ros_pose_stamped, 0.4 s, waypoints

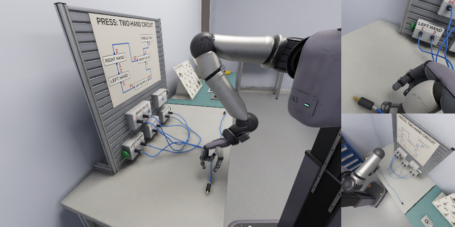R 345 -27 60, 22 51 -83, 91 -41 -1, 13, tips 12 22 104, 13 58 105, 5 36 62, -8 34 56. Base. Camera 437 380 479, 6 -90 -44, -100 -3 -8
pose: {position: {x: 0.3452, y: -0.0267, z: 0.0599}, orientation: {x: -0.805, y: -0.520, z: -0.239, w: 0.160}}
gripper: {position: 0.0128}
thumb: {thumb_x: 0.0123, thumb_y: 0.0216, thumb_z: 0.1042}
index: {index_x: 0.0127, index_y: 0.0579, index_z: 0.1050}
middle: {middle_x: 0.0053, middle_y: 0.0360, middle_z: 0.0617}
ring: {ring_x: -0.0082, ring_y: 0.0340, ring_z: 0.0556}
base: {forward: 0.0000, left: 0.0000, turn_left: 0.000}

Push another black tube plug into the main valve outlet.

pose: {position: {x: 0.3399, y: -0.0185, z: 0.0483}, orientation: {x: -0.787, y: -0.541, z: -0.245, w: 0.167}}
gripper: {position: 0.0127}
index: {index_x: 0.0125, index_y: 0.0578, index_z: 0.1050}
middle: {middle_x: 0.0052, middle_y: 0.0364, middle_z: 0.0618}
ring: {ring_x: -0.0082, ring_y: 0.0342, ring_z: 0.0556}
base: {forward: 0.0001, left: -0.0001, turn_left: 0.000}
